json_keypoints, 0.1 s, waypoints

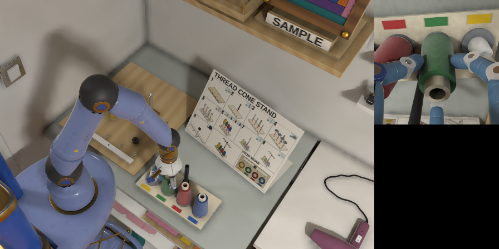R 315 -204 106, 1 0 -100, 56 83 0, 39, tips 0 -26 146, 24 14 146, -24 15 146. Base. Camera -275 -647 1439, 50 32 -80, 59 -81 4
{"arm": {"points": [314.3, -203.4, 226.4, 298.7, -228.1, 106.4, 331.3, -179.4, 106.4], "thumb": [0.0, -25.9, 146.1], "index": [23.9, 13.8, 146.0], "middle": [-24.4, 14.6, 145.9]}, "base": [0.0, 0.0, 0.000]}

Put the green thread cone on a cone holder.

{"arm": {"points": [313.3, -203.1, 226.8, 302.5, -221.7, 106.7, 326.8, -185.3, 106.9], "thumb": [0.0, -17.7, 143.4], "index": [13.5, 7.9, 142.2], "middle": [-14.1, 9.0, 142.4]}}
